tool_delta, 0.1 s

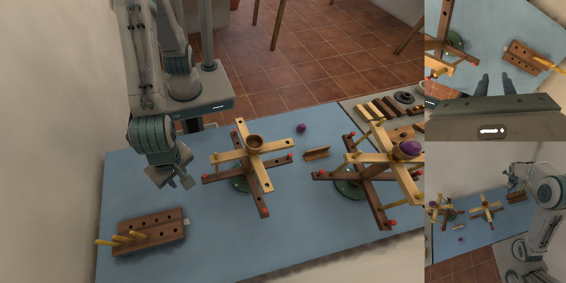R -122 506 198, 1 100 -1, -70 0 -72, 30. Base. Camera 799, -4 84 54, 100 5 0

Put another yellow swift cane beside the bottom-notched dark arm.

R495543517499500480500 B500500500
